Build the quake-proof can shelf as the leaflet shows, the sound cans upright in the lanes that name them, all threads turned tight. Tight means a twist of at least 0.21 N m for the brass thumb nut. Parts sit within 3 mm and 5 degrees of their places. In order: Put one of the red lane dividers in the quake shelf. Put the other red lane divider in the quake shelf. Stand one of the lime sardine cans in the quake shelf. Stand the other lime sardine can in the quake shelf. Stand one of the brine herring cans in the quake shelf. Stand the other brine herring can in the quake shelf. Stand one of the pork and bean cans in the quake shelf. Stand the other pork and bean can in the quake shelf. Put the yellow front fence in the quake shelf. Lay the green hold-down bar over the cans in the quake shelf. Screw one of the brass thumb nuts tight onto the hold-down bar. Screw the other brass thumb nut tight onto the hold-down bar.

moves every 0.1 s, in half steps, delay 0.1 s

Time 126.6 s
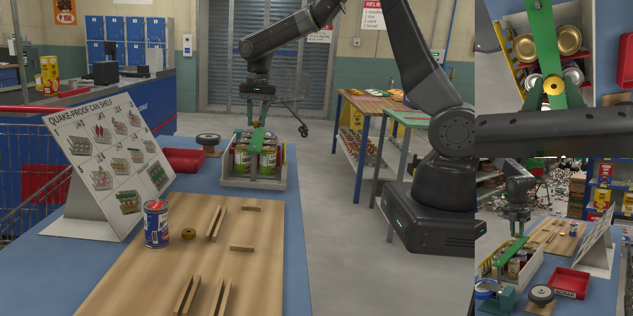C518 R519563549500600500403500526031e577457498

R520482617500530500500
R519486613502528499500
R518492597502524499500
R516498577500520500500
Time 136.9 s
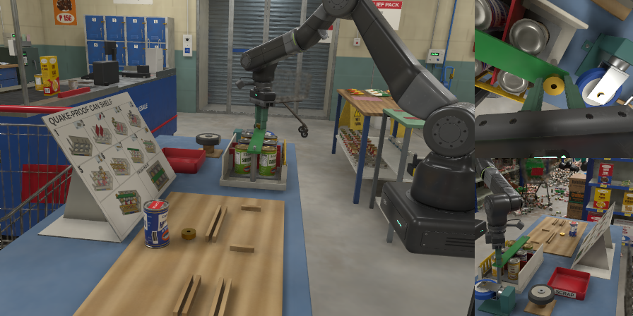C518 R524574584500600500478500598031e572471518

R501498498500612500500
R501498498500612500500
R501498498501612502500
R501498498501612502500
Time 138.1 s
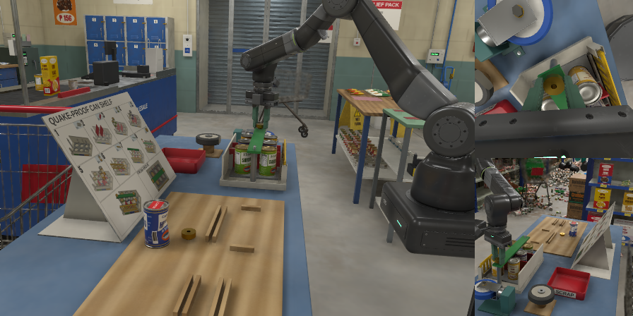C518 R524575584500600500573500432031e572471518

R501498498500612500500
R501498498500612500500
R501498498500612500500
R501498498500608500500
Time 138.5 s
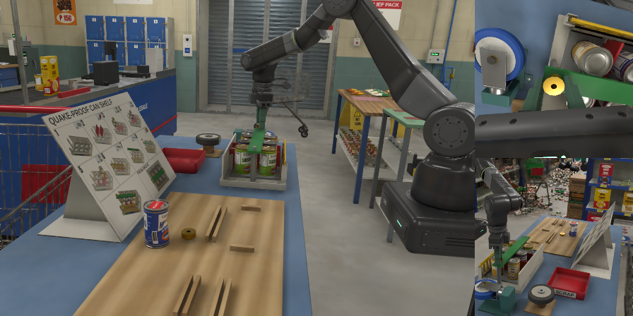C518 R524575584500600500498500400031e572471518

R501498498500572500500
R501498498500528500500
R501498498500506500500
hold
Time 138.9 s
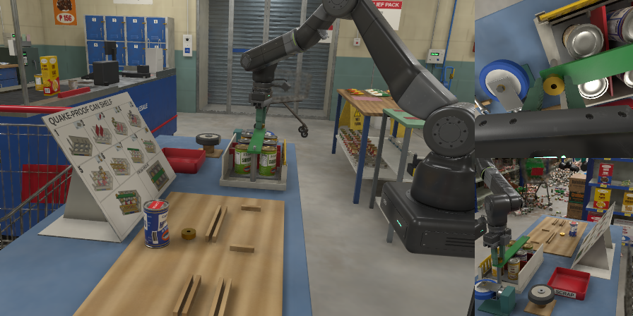C518 R524575584500600500466500406031e572471518

R501498498500500500510
R501498498500500500508
hold
hold
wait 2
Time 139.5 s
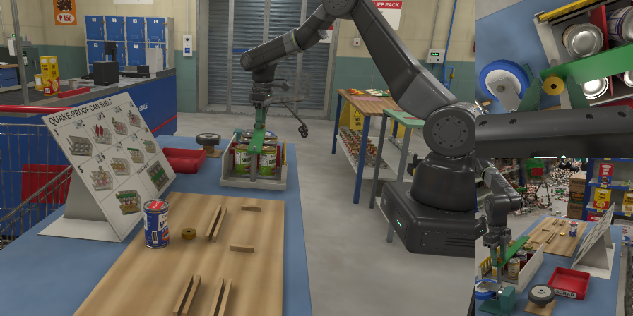C518 R524575584500600500466500406039e572471518

R504498499500496500500
R504498499500462500500
R501498498500418500500
R501498498500394500500
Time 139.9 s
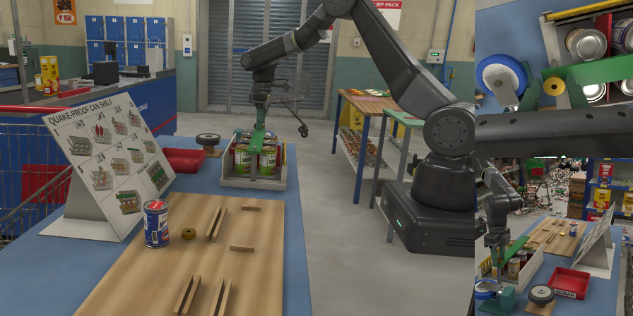C518 R524575584500600500496500400039e572471518

R501498498500390500500
R501498498501390502500
R501498498501388502500
R503498497502388499500
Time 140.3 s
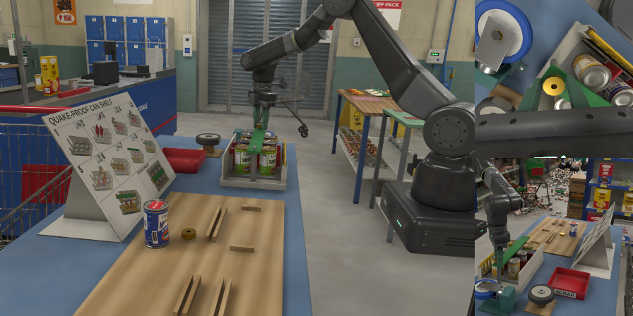C518 R524575584499600500572500430039e572471518

R501498498502388499500
R501496498500388500500
R502498499500390500500
R502498499500390500500
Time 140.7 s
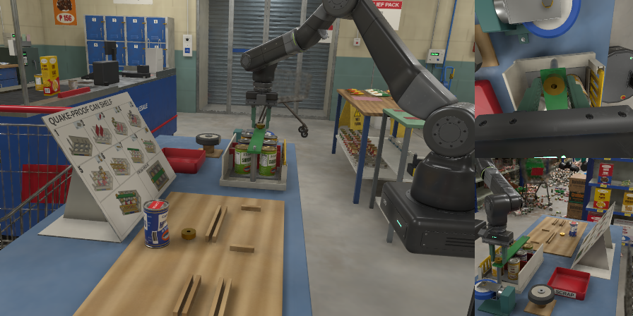C518 R524575584499600500600501507039e572471518

R501498498500388500500
R501498498500388500500
R501498498502388499500
R501498498502388499500
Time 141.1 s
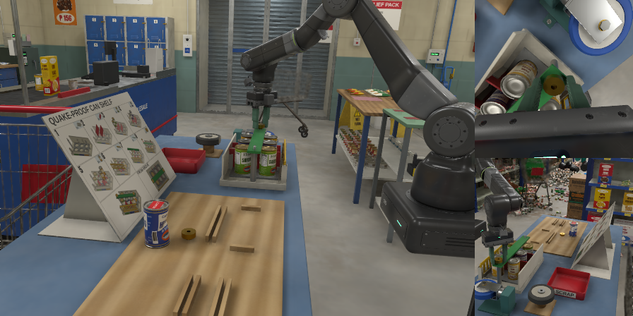C518 R524575584500600500561500580039e572471518

R503498497500390500500
R503498497500390500500
R501498498500388500500
R501498498500388500500
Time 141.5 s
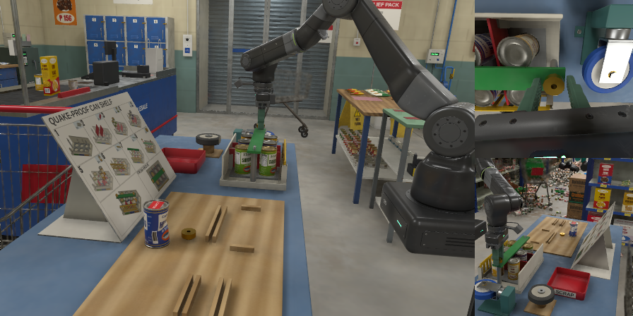C518 R524575584500600500481500598039e572471518

R501498498500388500500
R502498499501388502500
R501498498501390502500
R501498498502390499500
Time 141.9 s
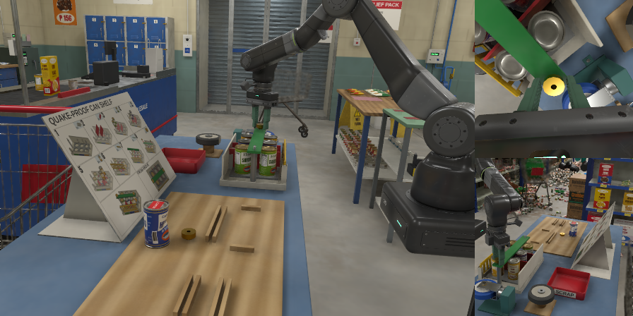C518 R524575584500600499414500551039e572471518

R501496498502388499500
R501498498500388500500
R502498499501392502461
R502498499501426502500
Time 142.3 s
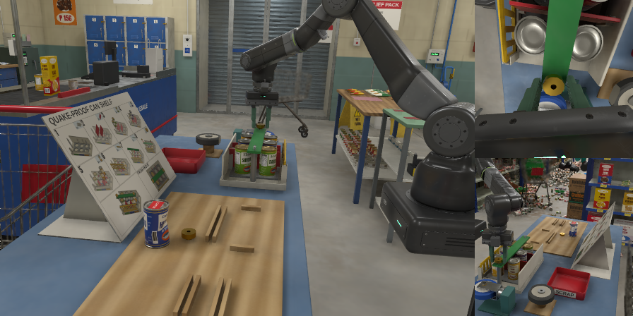C518 R524575584500600500405500470039e572471518

hold
R501498498500496500500
R501498498500502500500
R501498498500538500500
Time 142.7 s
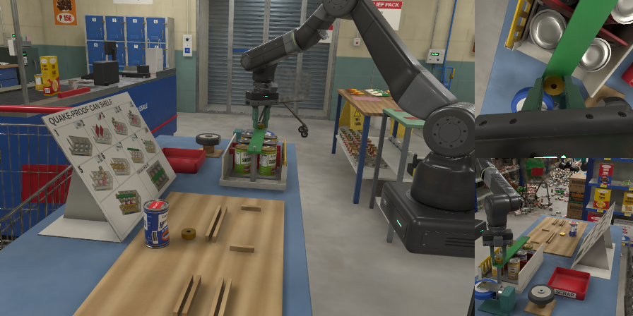C518 R524575584499600500409499458031e572471518

R501498498500584500500
R501498498500606500500
R501498498500610500500
R501498498500612500500
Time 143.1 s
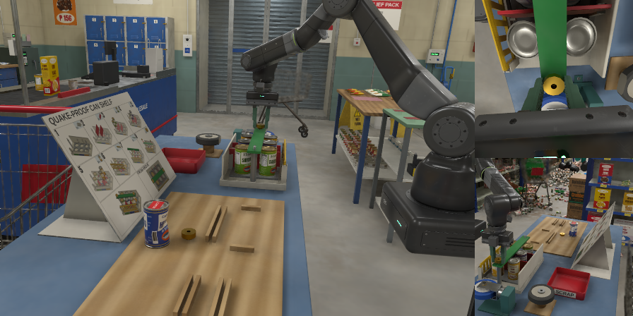C518 R524575584500600500404499529031e572471518

R501498498500612500500
R501498498498610501500
R501498498498610501500
R501498498500612500500
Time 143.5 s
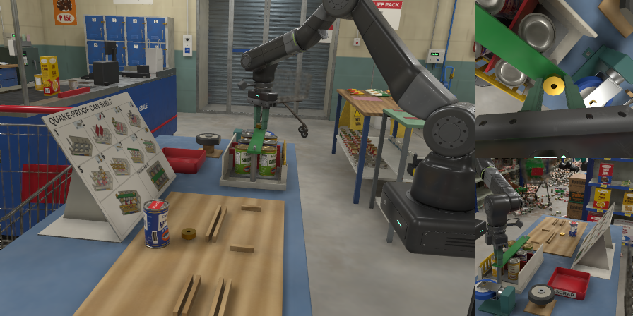C518 R524575584500600500458500591031e572471518

R501498498500612500500
R501498498498612501500
R499498498498612501500
R499498498500612500500
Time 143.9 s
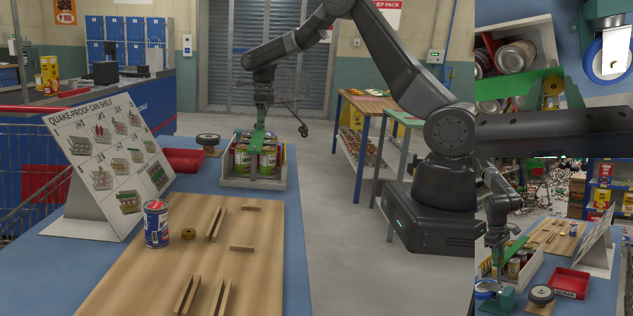C518 R524575584500600500540500592031e572471518

R499498498500612500500
R499498498501612502500
R501498498501612502500
R502498499500610500500
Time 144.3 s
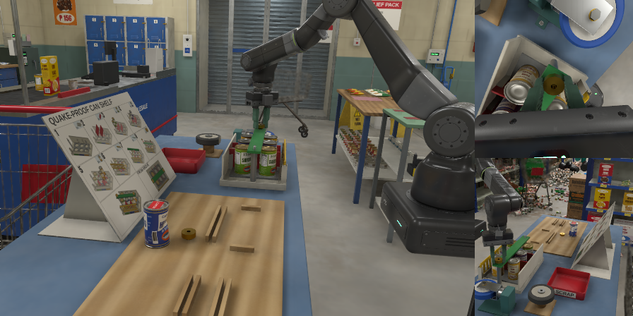C518 R524575584500600500595500530031e572471518

R502498499500610500500
R502498499501612502500
R502498499501612502500
R502498499500612500500
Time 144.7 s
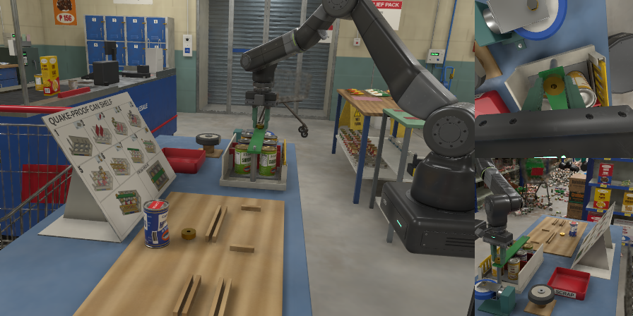C518 R524575584500600500586500449031e572471518

R502498499500612500500
R501498498500612500500
R501498498500612500500
R501498498500612500500
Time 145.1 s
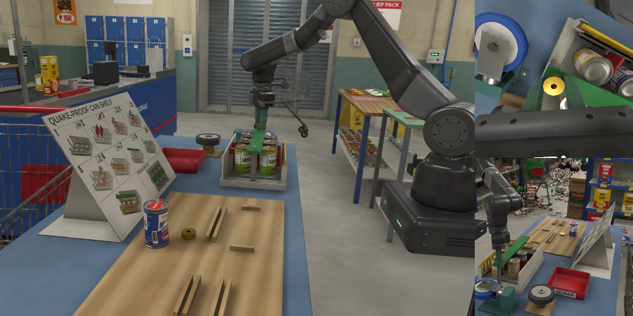C518 R524575584500600500519500402031e572471518

R501498498500608500500
R503498497500572500500
R503498497500528500500
R503498497500506500500
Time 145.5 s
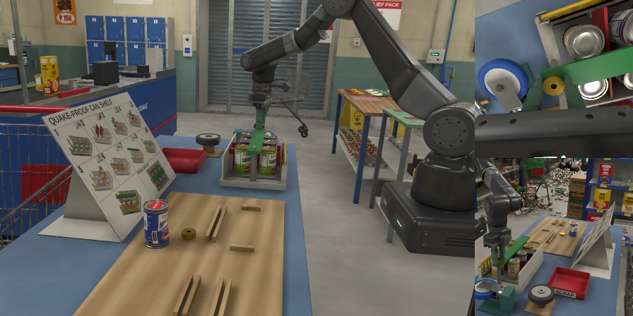C518 R524575584500600500466500406031e572471518

hold
R503498497500500500510
R501498498500500500508
hold
hold
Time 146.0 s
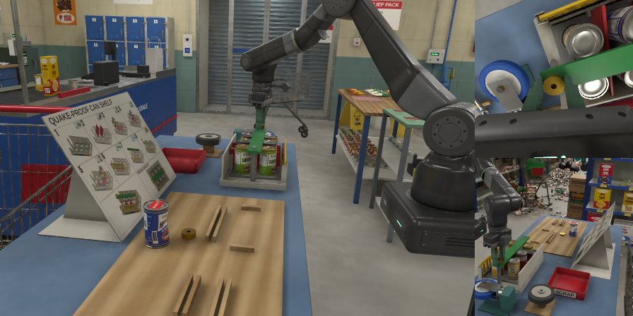C518 R524575584500600500465500406041e572471518

R501498498500496500500
R501498498500462500500
R501498498500418500500
R502498499500394500500
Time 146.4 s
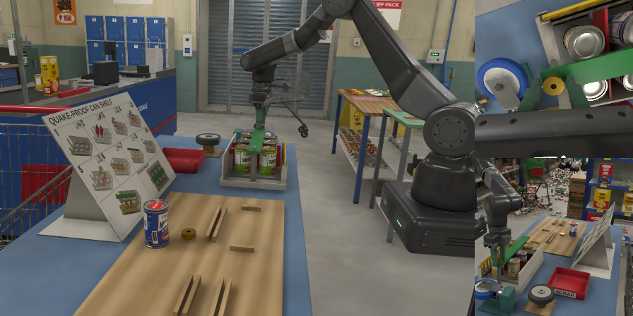C518 R524575584500600500485500401039e572471518

R502498499501390502500
R503498497501388502500
R503496497500388500500
R501498498502388499500
